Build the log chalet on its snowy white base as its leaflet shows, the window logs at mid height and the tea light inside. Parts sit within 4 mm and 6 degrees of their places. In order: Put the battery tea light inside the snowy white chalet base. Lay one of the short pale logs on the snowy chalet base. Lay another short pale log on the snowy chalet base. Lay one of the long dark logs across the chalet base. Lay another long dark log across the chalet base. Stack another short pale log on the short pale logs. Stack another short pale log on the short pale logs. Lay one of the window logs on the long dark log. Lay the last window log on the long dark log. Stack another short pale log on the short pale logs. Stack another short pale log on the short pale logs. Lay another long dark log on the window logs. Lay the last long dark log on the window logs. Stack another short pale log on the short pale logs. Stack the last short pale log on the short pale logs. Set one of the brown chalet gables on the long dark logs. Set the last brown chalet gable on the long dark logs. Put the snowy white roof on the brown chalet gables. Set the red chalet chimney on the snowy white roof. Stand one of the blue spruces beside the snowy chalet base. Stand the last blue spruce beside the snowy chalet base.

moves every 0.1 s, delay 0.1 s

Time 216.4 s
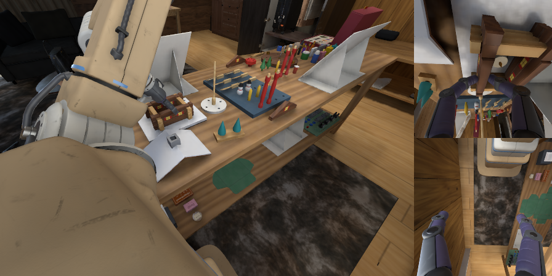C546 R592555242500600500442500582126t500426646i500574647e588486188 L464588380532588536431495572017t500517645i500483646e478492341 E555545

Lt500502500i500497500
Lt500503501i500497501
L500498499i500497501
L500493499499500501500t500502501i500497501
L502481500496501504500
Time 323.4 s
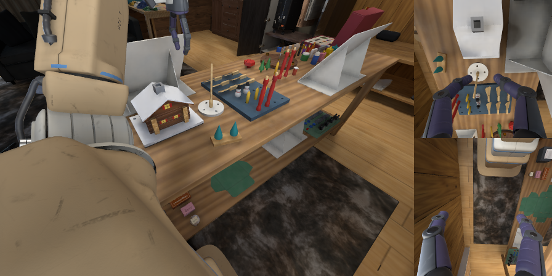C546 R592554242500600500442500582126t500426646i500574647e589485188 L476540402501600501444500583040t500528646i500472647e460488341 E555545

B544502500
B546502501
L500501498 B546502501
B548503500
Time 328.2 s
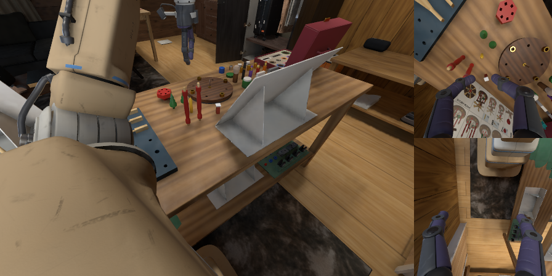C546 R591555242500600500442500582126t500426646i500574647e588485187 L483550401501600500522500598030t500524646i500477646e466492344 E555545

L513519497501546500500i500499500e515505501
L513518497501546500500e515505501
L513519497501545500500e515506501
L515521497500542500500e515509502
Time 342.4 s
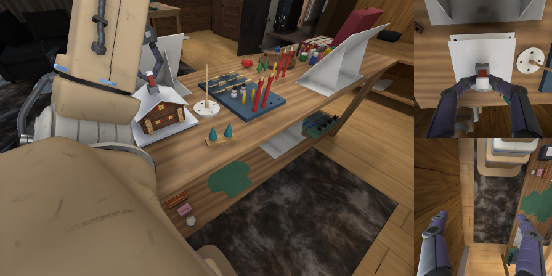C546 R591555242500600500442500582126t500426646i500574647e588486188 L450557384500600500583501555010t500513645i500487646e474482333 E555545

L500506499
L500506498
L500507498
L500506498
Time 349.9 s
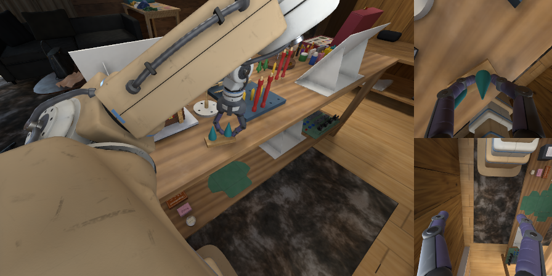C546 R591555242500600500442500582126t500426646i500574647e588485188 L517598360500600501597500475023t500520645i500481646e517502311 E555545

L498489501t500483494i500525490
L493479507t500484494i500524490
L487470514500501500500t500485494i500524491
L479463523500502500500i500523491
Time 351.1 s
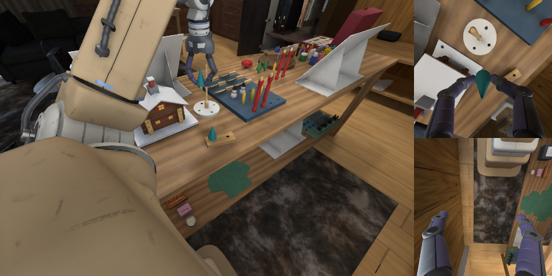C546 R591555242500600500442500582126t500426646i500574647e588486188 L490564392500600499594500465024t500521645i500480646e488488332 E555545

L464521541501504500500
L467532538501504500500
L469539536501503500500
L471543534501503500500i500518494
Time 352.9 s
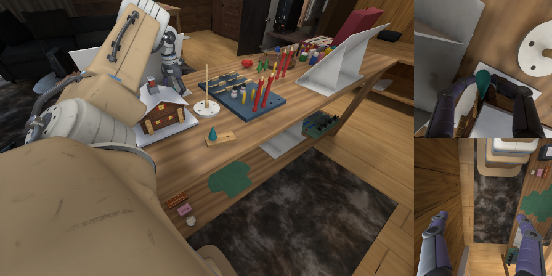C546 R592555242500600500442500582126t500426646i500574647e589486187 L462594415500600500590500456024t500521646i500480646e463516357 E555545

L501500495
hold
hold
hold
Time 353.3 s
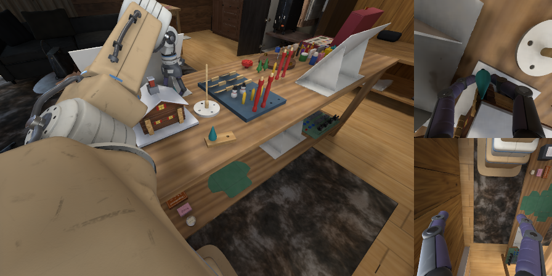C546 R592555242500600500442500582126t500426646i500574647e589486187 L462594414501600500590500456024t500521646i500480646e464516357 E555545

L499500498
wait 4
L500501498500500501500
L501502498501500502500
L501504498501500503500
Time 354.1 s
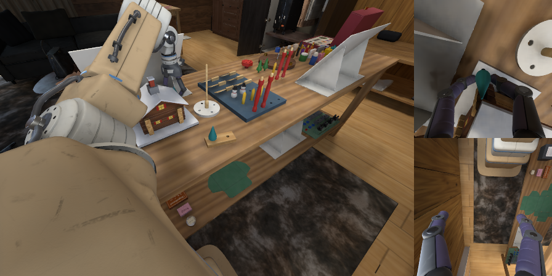C546 R592555242500600500442500582126t500426646i500574647e589486187 L462594414500600500590500456024t500521646i500480646e464516357 E555545

L501504498
L500504498
L499503498
L499502497
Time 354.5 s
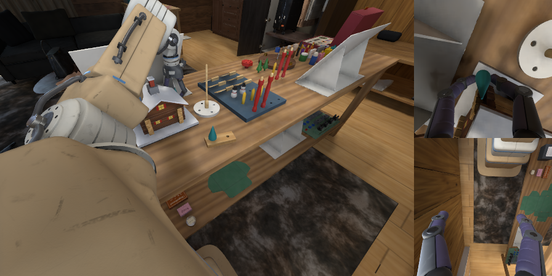C546 R591555242500600500442500582126t500426646i500574647e589486187 L462595414497600501590503456024t500521646i500480646e466517357 E555545

L500502497
L500502497
L500502498
L500503498
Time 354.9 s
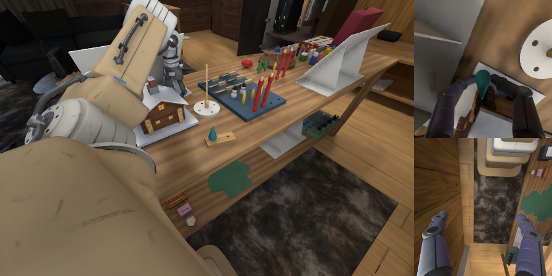C546 R591555242500600500442500582126t500426646i500574647e589486187 L462596414497600501590503456024t500521646i500480646e467517357 E555545

L500504498
L500505498
L500506498
L499506498
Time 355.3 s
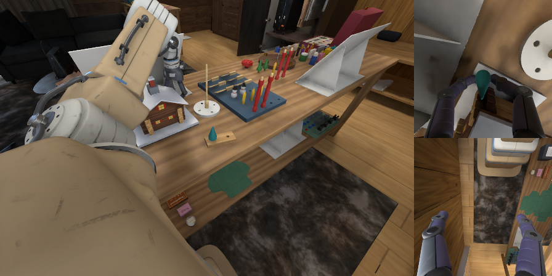C546 R591555242500600500442500582126t500426646i500574647e589486187 L462597414497600500590503456024t500521646i500480646e467518357 E555545

hold
L500500498
L500500498
hold
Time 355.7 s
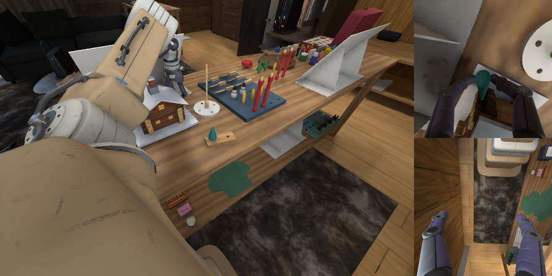C546 R591555242500600500442500582126t500426646i500574647e589486188 L462598414497600501590503456024t500521646i500480646e467519358 E555545

hold
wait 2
Lt500492498i500512496
L499500497t500498499i500504499
Lt500501500i500499500
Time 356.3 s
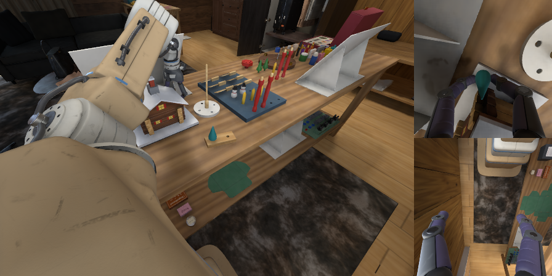C546 R591555242500600500442500582126t500426646i500574647e589486187 L462598414497600501590503456024t500521646i500480646e467518358 E555545

Lt500503500i500497500
Lt500505500i500494500
Lt500507500i500492500
Lt500505500i500494500
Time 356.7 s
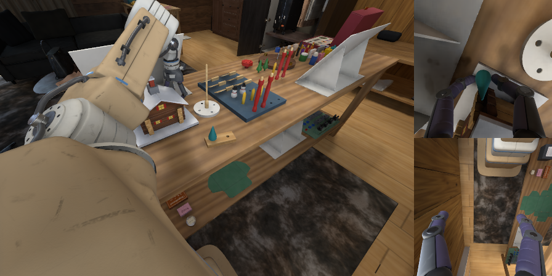C546 R591555242500600500442500582126t500426646i500574647e589486187 L462598414497600501590503456031t500524646i500477646e467518357 E555545

hold
L500499499
L501495501
L503488504
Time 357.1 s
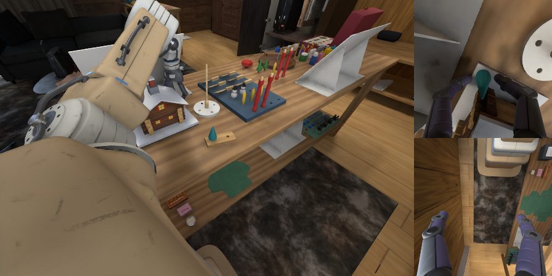C546 R591555242500600500442500582126t500426646i500574647e589486187 L462598414497600500590503456041t500529646i500471647e467518358 E555545

L507476508500499500500
L511464510500497500500
L513451504500494499500
L514446492500491499500
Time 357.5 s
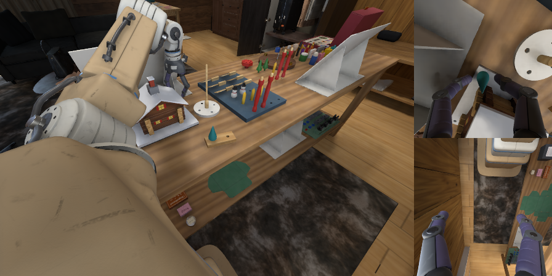C546 R591555242500600500442500582126t500426646i500574647e589486187 L465589418497600500590503457041t500529646i500471647e461518358 E555545

L517452476499486499500
L521464463498481498500
L525479451497475498500
L529491442496471498500
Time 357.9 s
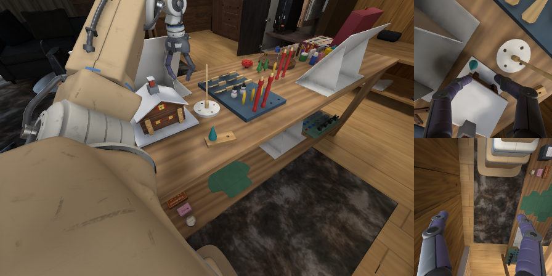C546 R592555242500600500442500582126t500426646i500574647e589486187 L472570411500600499597500475041t500529646i500471647e464503351 E555545

L531498436495468497500
L532502436495467497500
L530507439494468498500e529477458
L529513442493469499500
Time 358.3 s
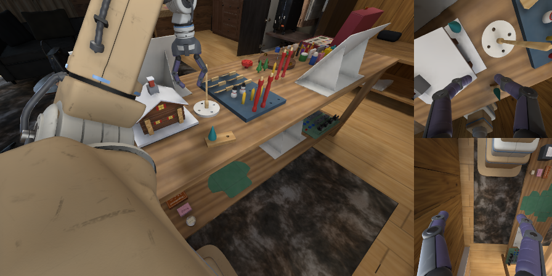C546 R591555242500600500442500582126t500426646i500574647e588486188 L484567388505600496598496518042t500529646i500471647e483487334 E555545

L528523445493471499500
L527533449494473499500
L523539456495478499500
L517538465496482500500
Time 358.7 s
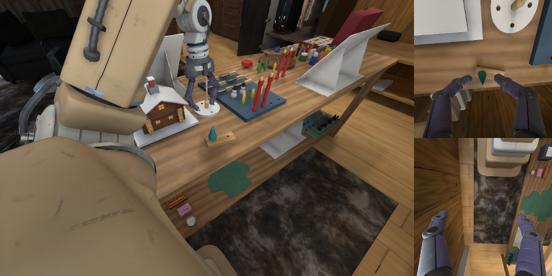C546 R591555242500600500442500582126t500426646i500574647e588485188 L497575366510599491583497556042t500529646i500471647e494483320 E555545

L511529475497488500500
L506518486498493500500
L502508494
hold
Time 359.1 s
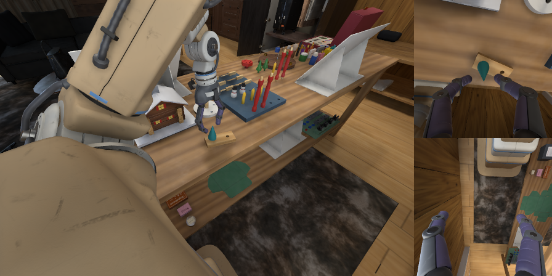C546 R591555242500600500442500582126t500426646i500574647e588485188 L502587356512599489570500571042t500529646i500471647e501487318 E555545

hold
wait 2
L499501500
L499501501
hold
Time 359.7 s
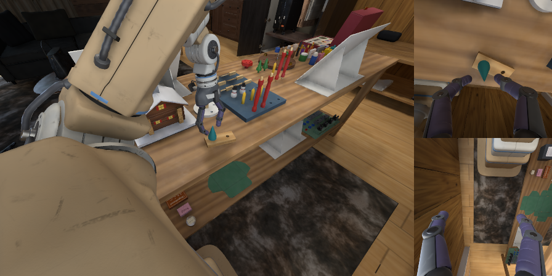C546 R591555242500600500442500582126t500426646i500574647e588485188 L502588355512599488570500571042t500529646i500471647e502487318 E555545

L500501500
hold
hold
hold
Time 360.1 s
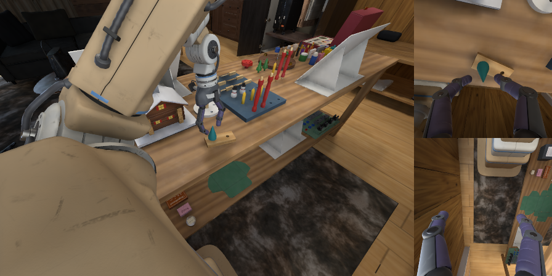C546 R591555242500600500442500582126t500426646i500574647e588485188 L502588356512599488570500571042t500529646i500471646e501488319 E555545

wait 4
L499506499
L499513499500499499500
L499520499
L499523499e503510511
L499519499e502508508
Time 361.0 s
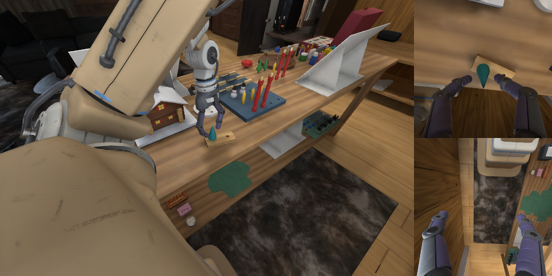C546 R591555242500600500442500582126t500426646i500574647e588486188 L502593356513598488570500572042t500529646i500471646e502490321 E555545

L499513499
L500507498
hold
hold
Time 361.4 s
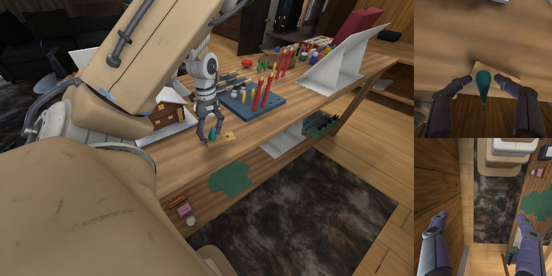C546 R591555242500600500442500582126t500426646i500574647e588485188 L502598356513598488570500572042t500529646i500471647e503493324 E555545

L499500500
Lt500494500i500505500
Lt500490500
Lt500495500
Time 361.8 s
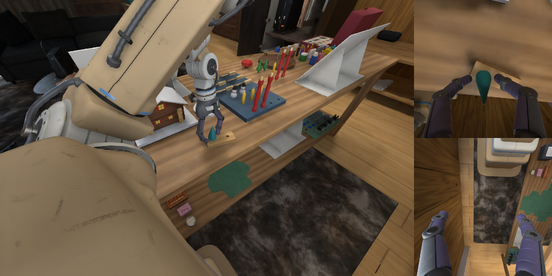C546 R591555242500600500442500582126t500426646i500574647e588485188 L502598356513598488570500572041t500529646i500471646e503493324 E555545

Lt500495500i500505500
Li500505500
Li500505500
Lt500492497i500512496
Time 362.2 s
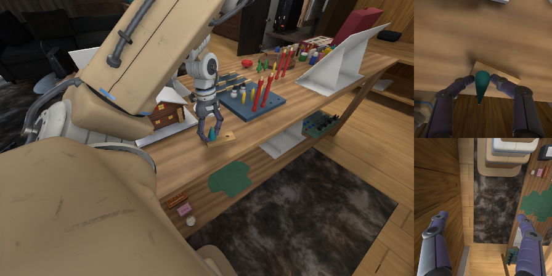C546 R591555242500600500442500582126t500426646i500574647e588485188 L502598356513598488570499572028t500521646i500477647e503493324 E555545

Lt500484494i500523491
L500500499t500482492i500525489
L499495499t500483494i500523491
L497488499500498500500t500485495i500521492
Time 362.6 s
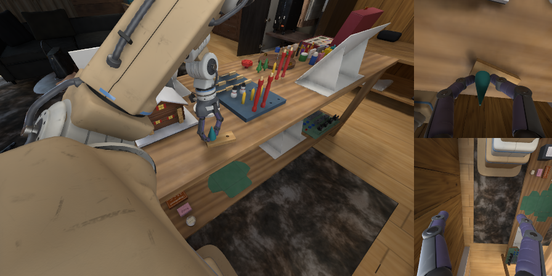C546 R591555242500600500442500582126t500426646i500574647e588485188 L502598356513598488570500572024t500520645i500479646e503493324 E555545

L489476502500492501500t500486495
L480464505500484502500i500520493
L470456509501475502500t500487495i500519493
L462452511501469502500t500488496i500518494
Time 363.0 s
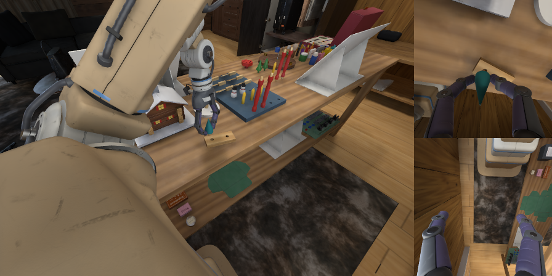C546 R591555242500600500442500582126t500426646i500574647e588485188 L498589357513599490561500579024t500520646i500479646e499487320 E555545

L457450513500465502500i500517494e464470485
L455450513500464501500t500489496e466475486
L456452513500464501500i500516494e478485491
L456451514500463501500i500516495e485492497
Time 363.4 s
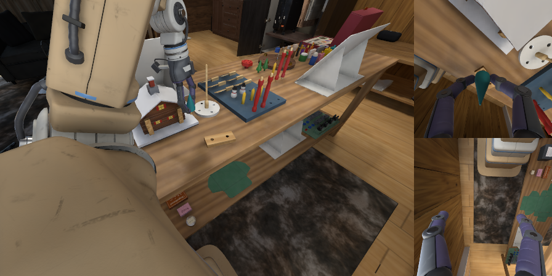C546 R591555242500600500442500582126t500426646i500574647e588486188 L484571362514599496525500597024t500520646i500479646e487476314 E555545

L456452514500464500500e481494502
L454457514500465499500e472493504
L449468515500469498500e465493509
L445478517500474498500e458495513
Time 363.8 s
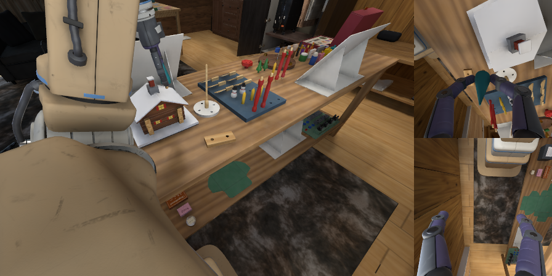C546 R591555242500600500442500582126t500426646i500574647e588486188 L464549369514599505469499595024t500520646i500479646e479472314 E555545

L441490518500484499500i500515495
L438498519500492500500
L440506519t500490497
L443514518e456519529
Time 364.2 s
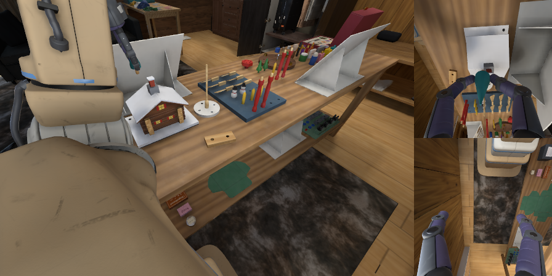C546 R591555242500600500442500582126t500426646i500574647e589486188 L441543376515598509445501584024t500520646i500479646e460472320 E555545

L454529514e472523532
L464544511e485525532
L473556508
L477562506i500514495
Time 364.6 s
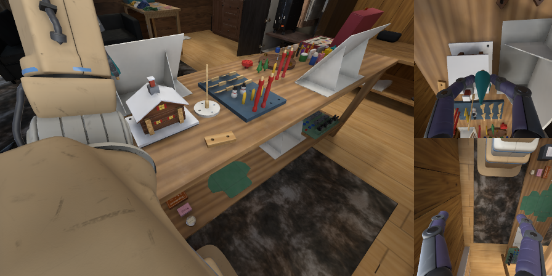C546 R592555242500600500442500582126t500426646i500574647e589486188 L421554383515598508445501584025t500520646i500479646e446481332 E555545

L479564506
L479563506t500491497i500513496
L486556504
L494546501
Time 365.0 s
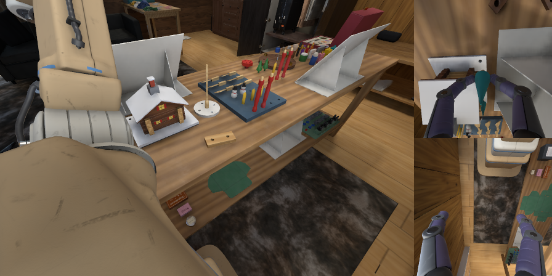C546 R592555242500600500442500582126t500426646i500574647e589486188 L413576385515599508445501584025t500520646i500479646e442494344 E555545

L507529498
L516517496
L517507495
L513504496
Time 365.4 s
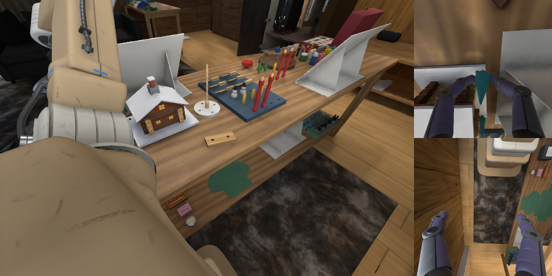C546 R592555242500600500442500582126t500426646i500574647e589486187 L414593386515599509445501584025t500520646i500479646e444501349 E555545

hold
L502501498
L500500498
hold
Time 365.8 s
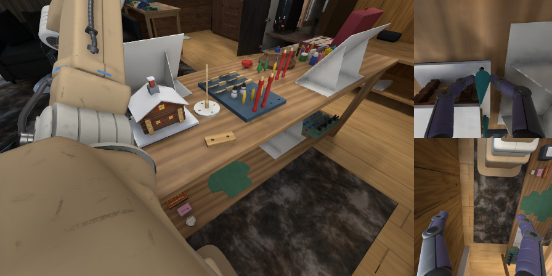C546 R592555242500600500442500582126t500426646i500574647e589486188 L417594385514599509445500584025t500520646i500479646e447500350 E555545

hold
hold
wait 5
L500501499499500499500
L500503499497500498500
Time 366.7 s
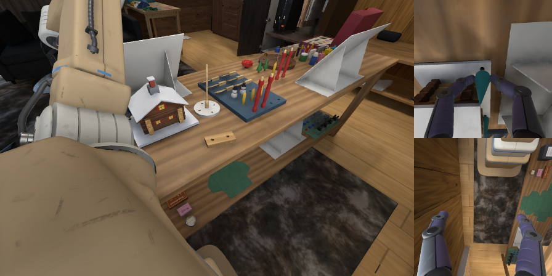C546 R592555242500600500442500582126t500426646i500574647e589486188 L417594385514599509445500584025t500520646i500479646e447500350 E555545

L500504500497500498500
L500504499
L500504499500500499500
hold
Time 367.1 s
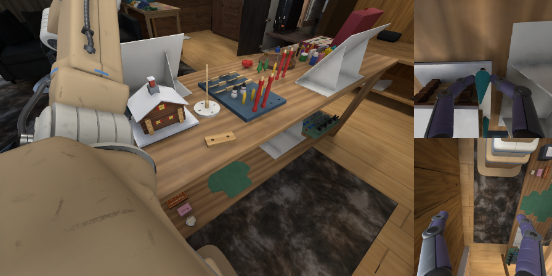C546 R592555242500600500442500582126t500426646i500574647e589486188 L417595385517598506445504584025t500520646i500479646e444502350 E555545

L500502499
L500502499
L500503499
hold
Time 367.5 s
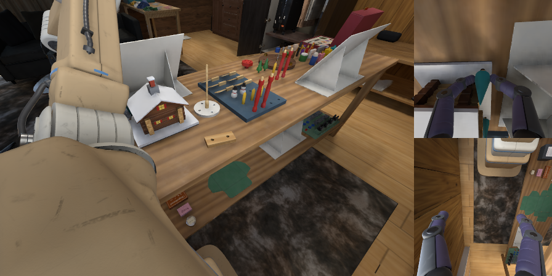C546 R592555242500600500442500582126t500426646i500574647e589486188 L417596385517598506445505584025t500520646i500479646e444502350 E555545

L500503499
L500505499
L500506498
L500506499
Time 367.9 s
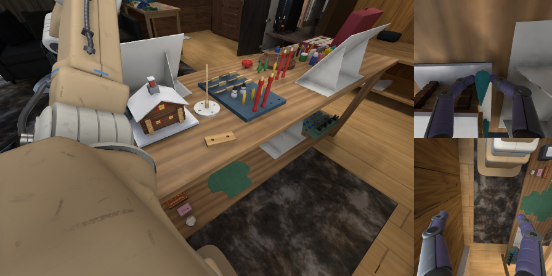C546 R592555242500600500442500582126t500426646i500574647e589486188 L417597385517598506445505584025t500520646i500479646e444503350 E555545

L500505499
hold
L500500499
hold
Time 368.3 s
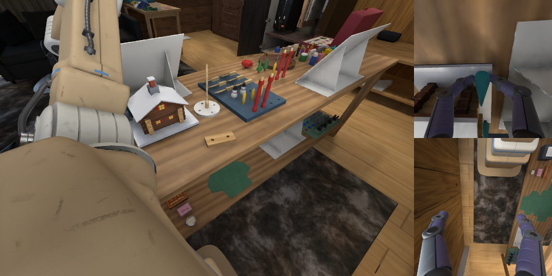C546 R592555242500600500442500582126t500426646i500574647e589486188 L417598385517598506445504584024t500520646i500479646e444504351 E555545

hold
hold
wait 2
L500501498
L500501497
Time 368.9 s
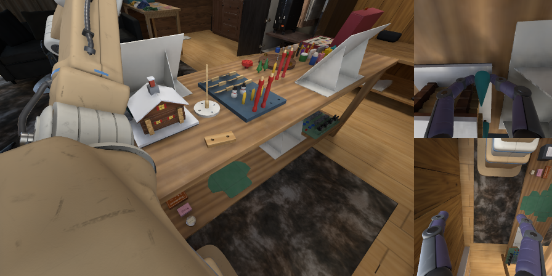C546 R592555242500600500442500582126t500426646i500574647e589486188 L417598385517598506445505584025t500520646i500479646e444504351 E555545

L499502497
hold
hold
hold
